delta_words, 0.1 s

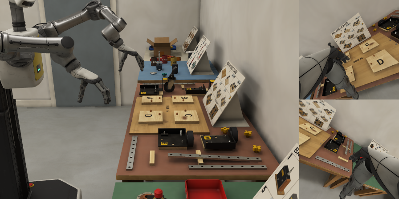R -242 434 1273, 4 100 0, 97 -4 -22, 104, tips 9 -10 133, 25 112 135, 7 113 135, -11 113 131. L -114 428 1777, 0 100 0, -99 0 -13, 104, tips 9 10 133, 25 -112 135, 6 -113 135, -11 -113 131. Base. Camera 1508, -1 33 95, 100 2 0

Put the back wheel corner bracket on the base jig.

R near 1t500500500i500500500m500500500r500500500 L near 1 B547480487
